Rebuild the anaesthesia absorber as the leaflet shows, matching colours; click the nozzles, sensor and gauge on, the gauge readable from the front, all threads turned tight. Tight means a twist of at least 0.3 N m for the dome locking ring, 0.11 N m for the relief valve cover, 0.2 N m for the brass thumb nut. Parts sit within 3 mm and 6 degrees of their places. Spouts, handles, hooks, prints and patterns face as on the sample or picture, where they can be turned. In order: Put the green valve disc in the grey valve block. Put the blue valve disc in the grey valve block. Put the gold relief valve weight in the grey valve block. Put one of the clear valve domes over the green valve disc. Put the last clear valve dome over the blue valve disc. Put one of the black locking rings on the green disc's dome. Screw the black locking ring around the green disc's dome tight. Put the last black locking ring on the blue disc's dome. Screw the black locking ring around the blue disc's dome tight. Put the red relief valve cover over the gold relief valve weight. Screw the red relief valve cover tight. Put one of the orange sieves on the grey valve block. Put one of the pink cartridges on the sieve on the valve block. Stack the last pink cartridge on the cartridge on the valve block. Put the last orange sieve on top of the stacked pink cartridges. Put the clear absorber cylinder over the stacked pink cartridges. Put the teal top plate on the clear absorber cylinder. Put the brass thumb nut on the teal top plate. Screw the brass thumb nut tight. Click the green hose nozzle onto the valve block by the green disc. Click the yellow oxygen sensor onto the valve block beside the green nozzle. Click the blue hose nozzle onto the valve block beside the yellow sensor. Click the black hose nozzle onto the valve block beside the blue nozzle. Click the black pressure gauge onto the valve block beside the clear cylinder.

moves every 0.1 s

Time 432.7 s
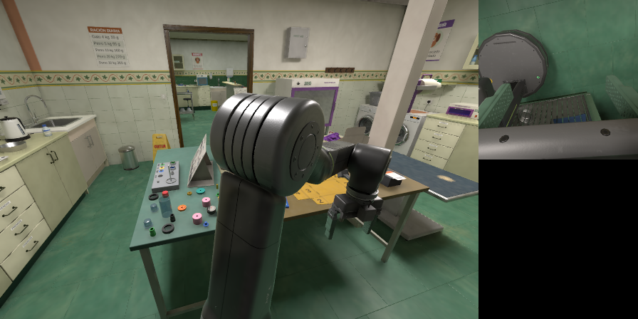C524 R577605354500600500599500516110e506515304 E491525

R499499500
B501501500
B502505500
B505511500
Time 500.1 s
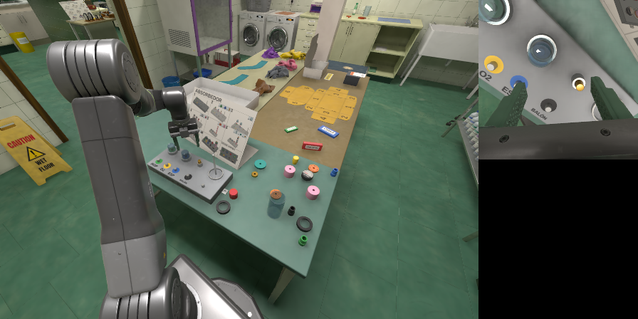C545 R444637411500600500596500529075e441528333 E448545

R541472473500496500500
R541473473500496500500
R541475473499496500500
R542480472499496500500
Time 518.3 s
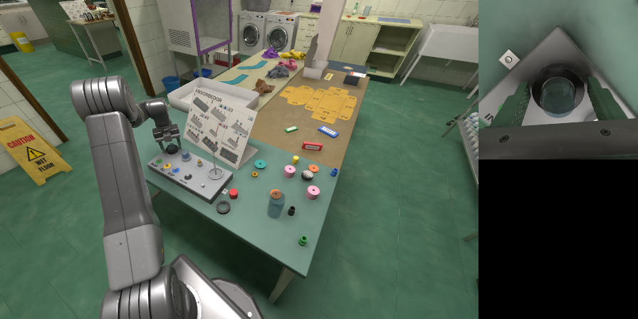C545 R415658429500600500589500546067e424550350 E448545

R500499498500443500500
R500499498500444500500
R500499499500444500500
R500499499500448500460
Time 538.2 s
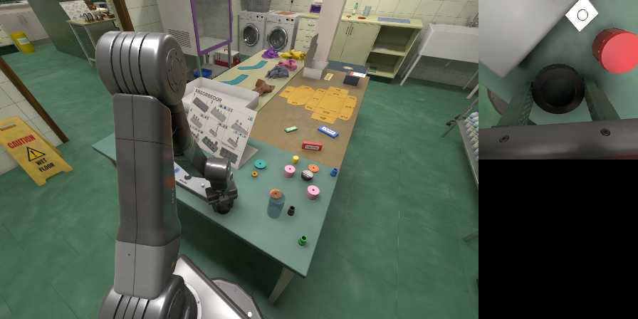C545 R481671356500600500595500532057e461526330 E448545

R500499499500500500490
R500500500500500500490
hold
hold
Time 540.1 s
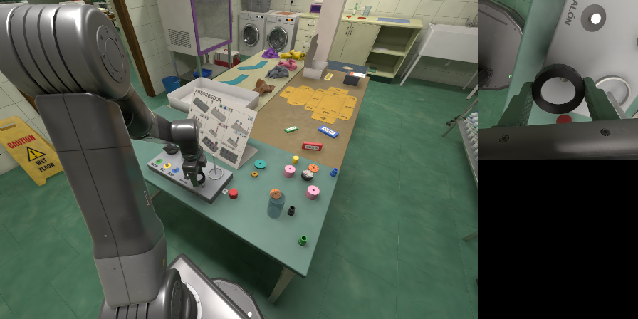C545 R455646376500600500503500600057e446517317 E448545

R470490537500460500500
R472490538500459501500
R475491540501459501500
R477491542501460500500
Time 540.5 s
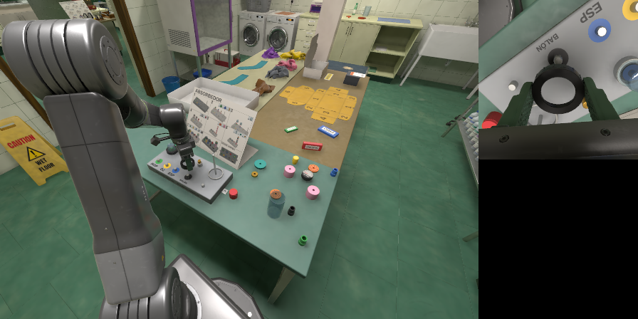C545 R443643392500600500446500584057e441522324 E448545

R480493543501460500500
R482496543500460500500
R487502539500462500500
R490508532501466501500
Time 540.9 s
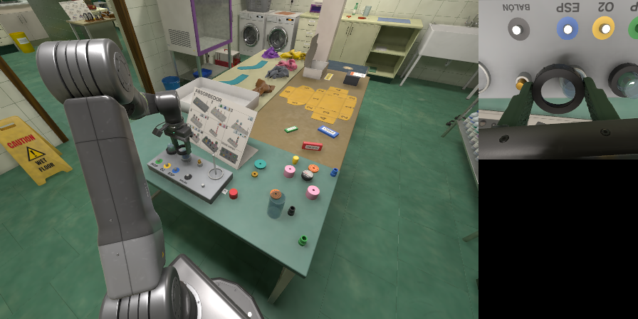C545 R436641411501600499408501540057e437530335 E448545

R494512521501475501500
R498513510501484500500
R500508503501492500500
R500502500
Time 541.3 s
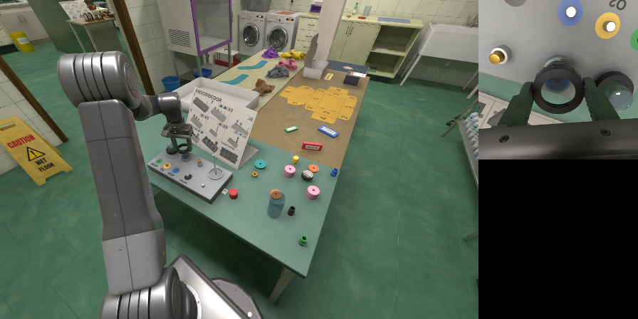C545 R434647417500600500401500514057e435535340 E448545

hold
R500499498500500500500
R500500498
R500507498
R501514499
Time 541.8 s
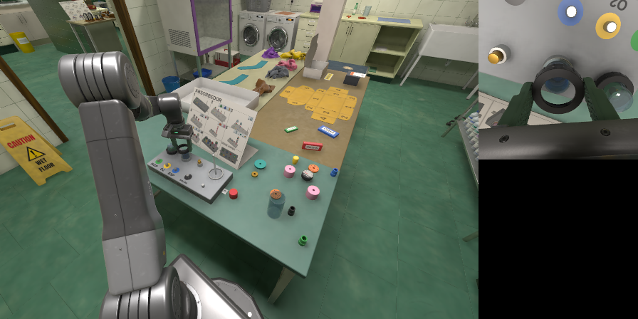C545 R434648417500600500401500514057e435536341 E448545

R501516499
R501512498
R500506498
hold
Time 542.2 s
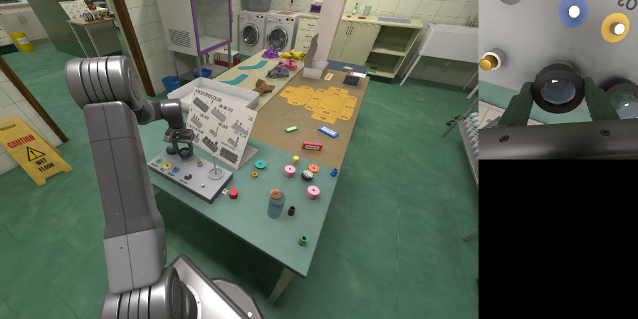C545 R434653417500600500401500514057e435538343 E448545

hold
hold
R500507499
R500513500
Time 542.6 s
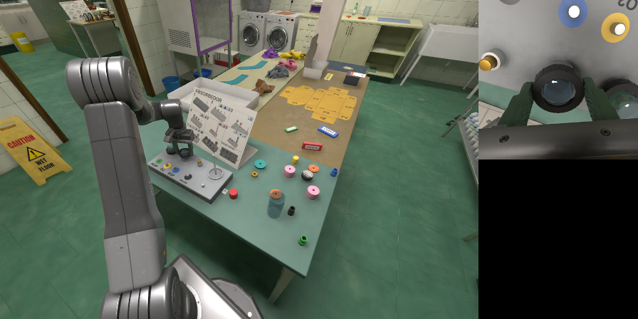C545 R434654417500600500401500514057e435539344 E448545

R500514500
R500513499
R500514499
hold
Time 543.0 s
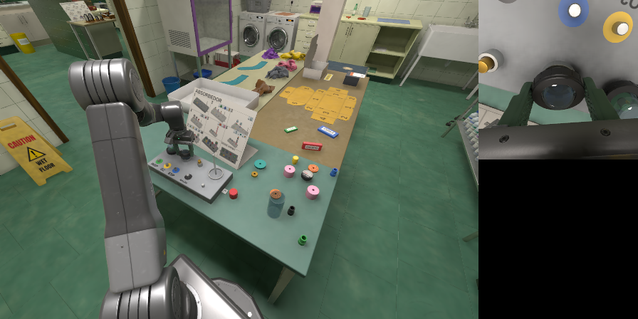C544 R434655418500600501401500514057e434539345 E448545

hold
R499507499499521500500
R499502499499542500500
R500501499499553500500
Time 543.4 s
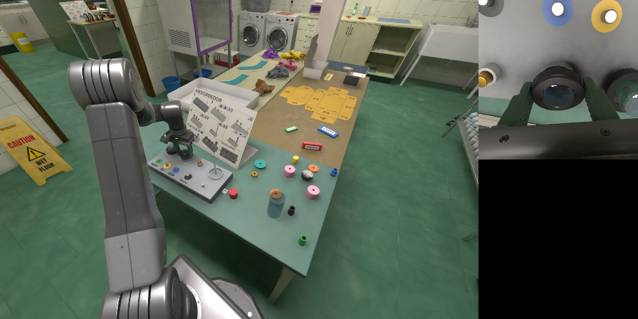C545 R434655418500600500409500542057e434539344 E448545

R500500499500556500500
R500500499501557500500
R500500499500557500500
R500500499500556500500
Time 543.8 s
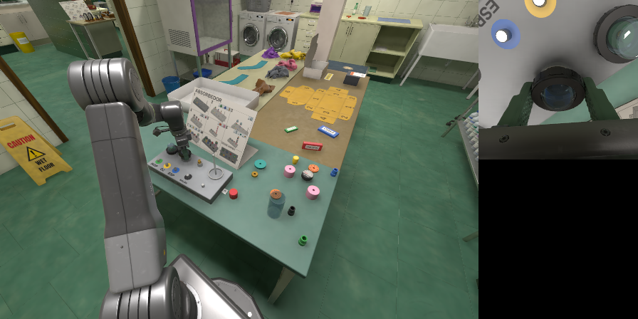C545 R434655417500600500460500592056e434539344 E448545

R500500499500556500500
R500500499500556500500
R501500498500556500500
R501500498500556500500
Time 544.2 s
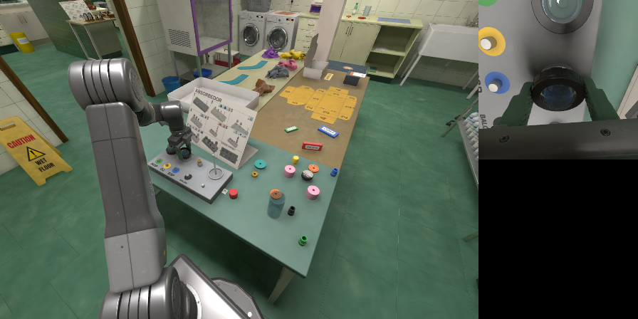C545 R434655417500600500550500587056e434539344 E448545

R500500499500556500500
R500500499500557500500
R500500499500557500500
R500500498500556500500
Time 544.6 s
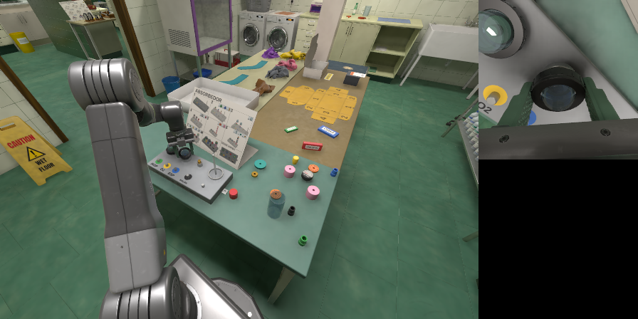C545 R434655417500600500598500521056e434539344 E448545

R500500499500556500500
R500500499500556500500
R500500499500556500500
R500500498501556500500
